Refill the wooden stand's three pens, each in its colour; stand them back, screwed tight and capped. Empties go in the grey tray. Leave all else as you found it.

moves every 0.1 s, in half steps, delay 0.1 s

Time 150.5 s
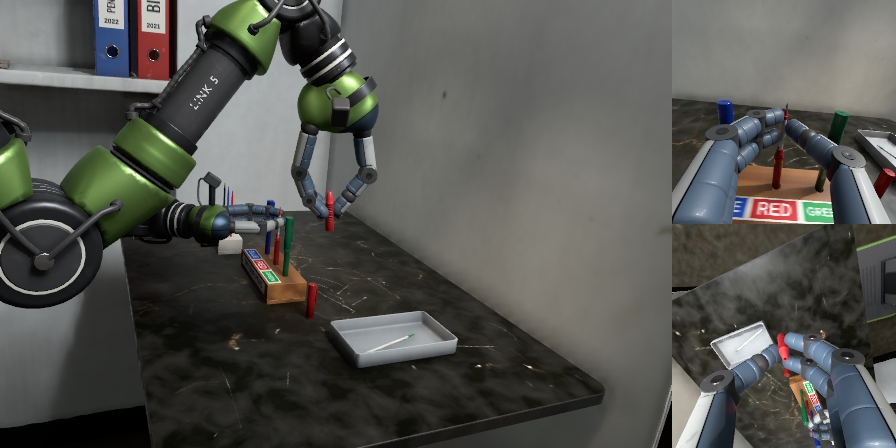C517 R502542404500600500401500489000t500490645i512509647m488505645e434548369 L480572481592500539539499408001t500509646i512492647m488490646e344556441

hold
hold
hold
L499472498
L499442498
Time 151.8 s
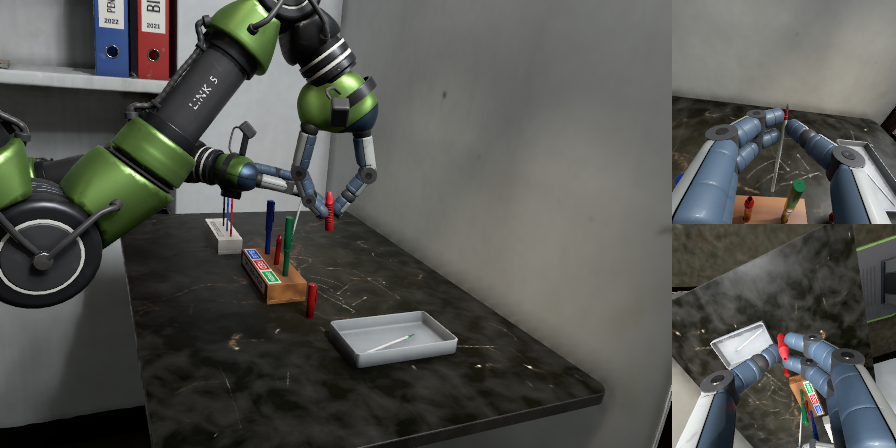C517 R502542404500600500401500489000t500490645i512509647m488505645e434548369 L493556476591525533536493407001t500509646i512492647m488490647e353557446

L621552439451510564500
L614554430453508565500
L605552421458498568500
L596550413464488572500
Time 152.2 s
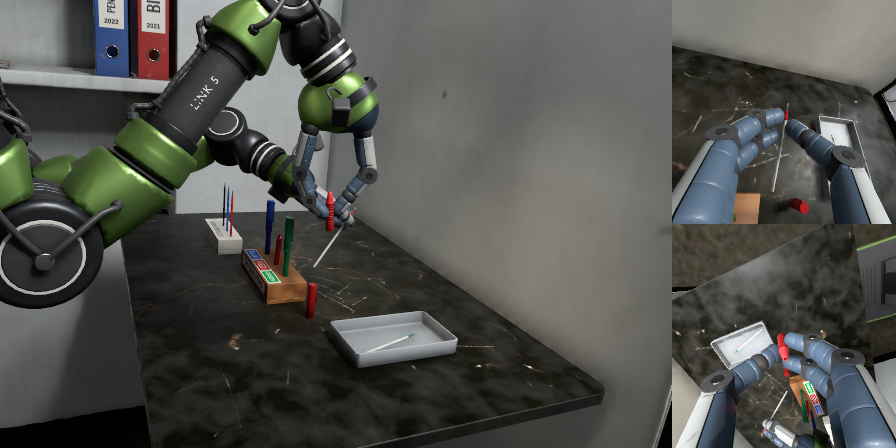C517 R502542404500600500401500489000t500490645i512509647m488505645e434548369 L512566467577561518536482408001t500509646i512492647m488490647e378557454

L589550405470480577500
L585550398472476578500
L583550392475476579500
L576548390478476576500
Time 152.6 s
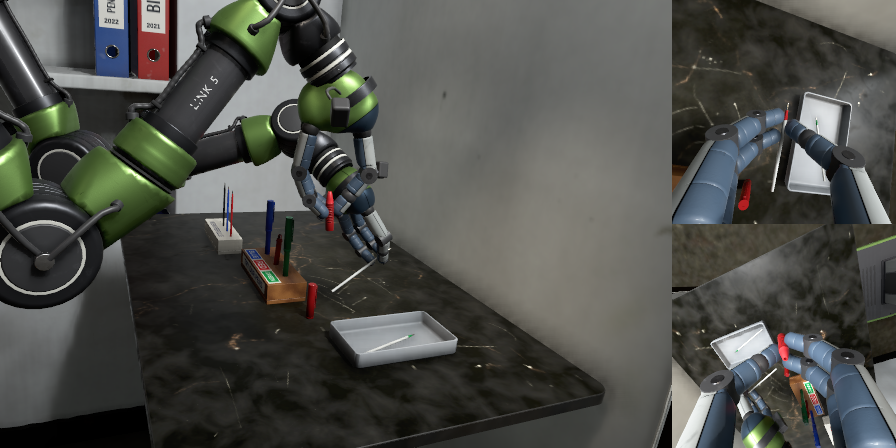C517 R502542404500600500401500489000t500490645i512509647m488505645e434548369 L526575452545589512551485415001t500509646i512492647m488490647e404549454

L565540400481480565500
L547532418485484551500
L527520447489488533500
hold
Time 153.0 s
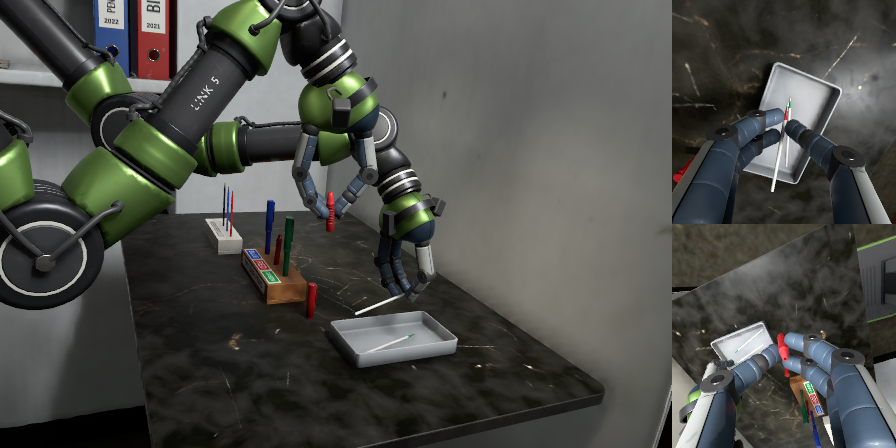C517 R502542404500600500401500489000t500490645i512509647m488505645e434548369 L535582437510599506563498422001t500509646i512492647m488490647e430532449

hold
hold
hold
hold
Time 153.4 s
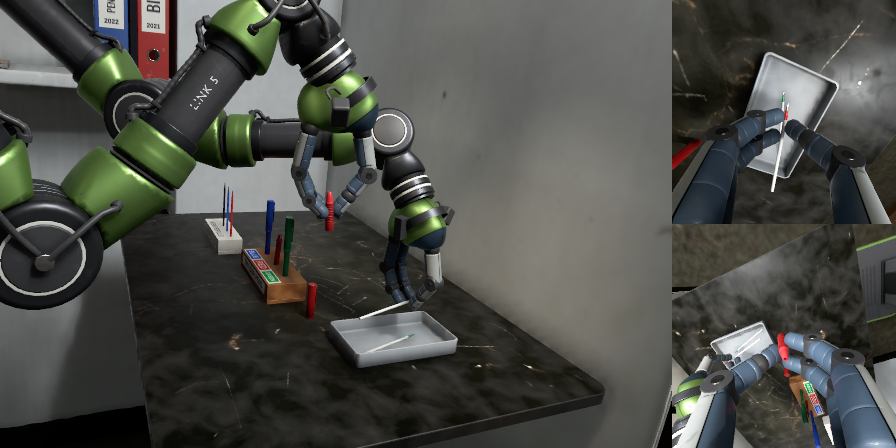C517 R502542404500600500401500489000t500490645i512509647m488505645e434548369 L536583434505600504565500424001t500509646i512492647m488490647e435526448

hold
hold
L496498501
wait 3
L496518501
L496540501
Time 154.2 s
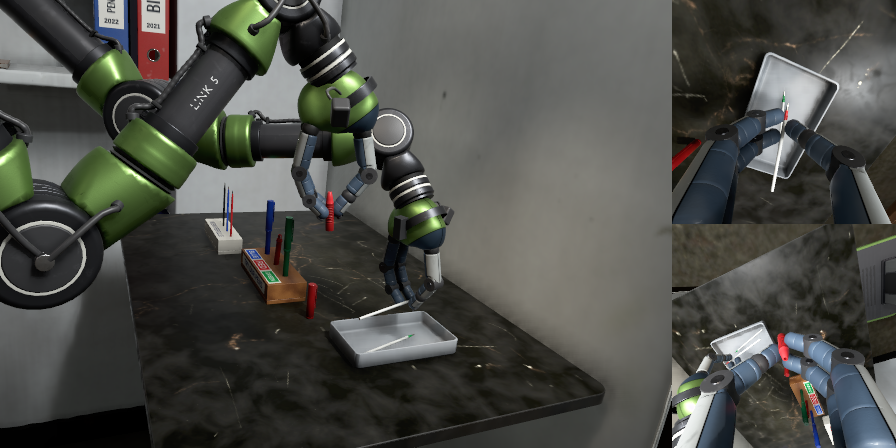C517 R502542404500600500401500489000t500490645i512509647m488505645e434548369 L536583435505600504565500424001t500509646i512492647m488490647e435527448

L496558501
L496562501
L498556501
L496548501
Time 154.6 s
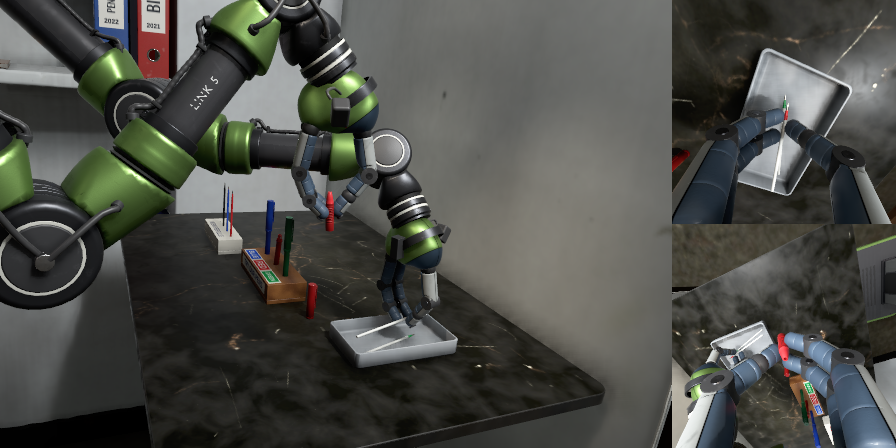C517 R502542404500600500401500489000t500490645i512509647m488505645e434548369 L536591435505600504565500424001t500509646i512492647m488490647e435526448

L497532499
L496516499
hold
hold
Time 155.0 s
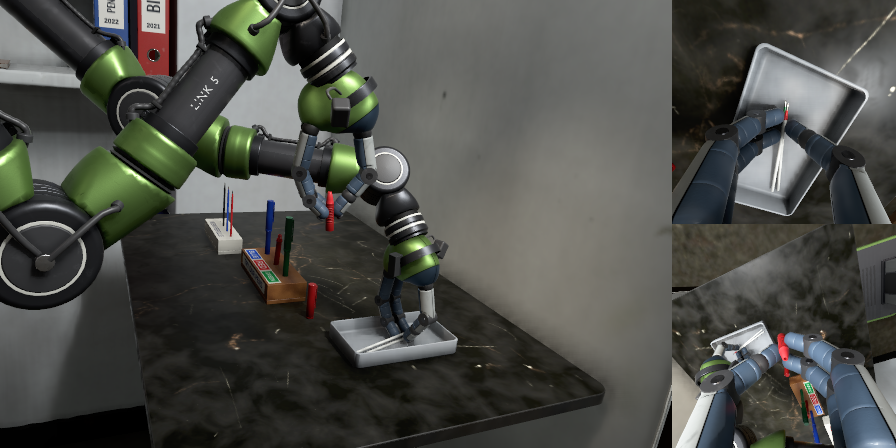C517 R502542404500600500401500489000t500490645i512509647m488505645e434548369 L536597435505600504565500424001t500509646i512492647m488490647e436525448

Li500501500
Lt500499500m500501500
Lt500501500i500499500m500499500
Lt500502500i500498500m500497500
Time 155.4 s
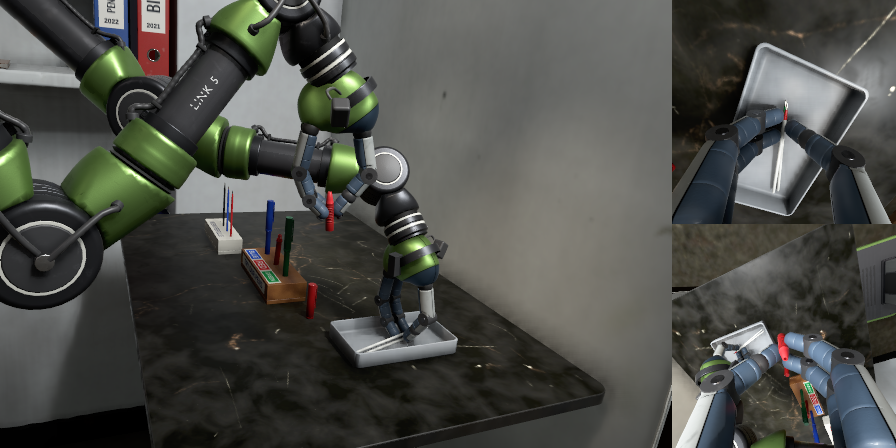C517 R502542404500600500401500489000t500490645i512509647m488505645e434548369 L536597435505600504565500424001t500509646i512491647m488490647e436525448

Lt500504500i500497500m500496500
Lt500505500i500495500m500495500
Lt500506500i500496499m500495500
hold
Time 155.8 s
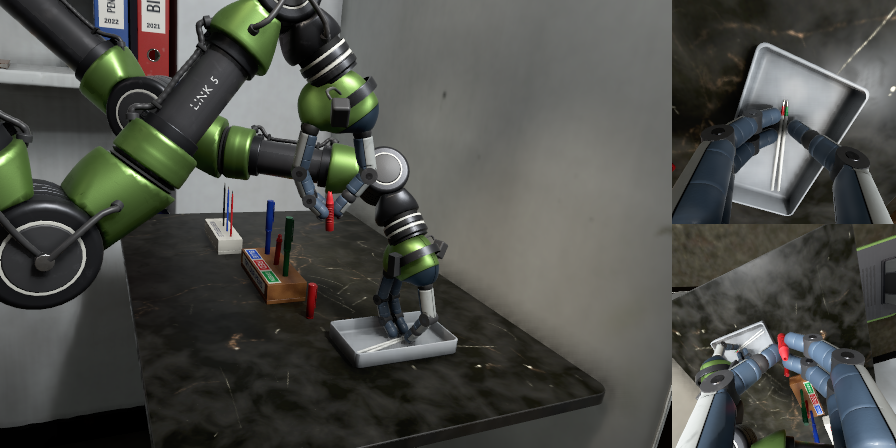C517 R502542404500600500401500489000t500490645i512509647m488505645e434548369 L536597435505600504565500424009t500513646i512487647m488486646e436525448

L498494501t500503500
L498472501
L495442504502502499500i500499500
L485412517510508493500m500501500
